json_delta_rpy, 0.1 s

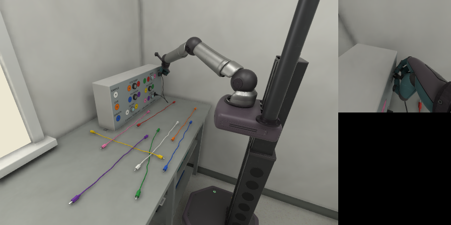R 732 -466 1063, 54 -3 -84, -5 -100 0, 0, tips 10 38 104, 19 58 106, 6 45 63, -10 43 55, -22 42 50. Base. Camera 74 862 1455, 34 -82 -45, -92 -40 4

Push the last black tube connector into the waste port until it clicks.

{"arm": {"position": {"x": -1.0, "y": 0.1, "z": 0.0}, "rotation": {"roll": 0.1, "pitch": 0.0, "yaw": -0.4}, "thumb": {"thumb_x": -5.3, "thumb_y": -10.8, "thumb_z": 7.6}, "index": {"index_x": -2.8, "index_y": 11.6, "index_z": 8.6}}, "base": {"forward": -0.3, "left": 0.0, "turn_left": 0.0}}
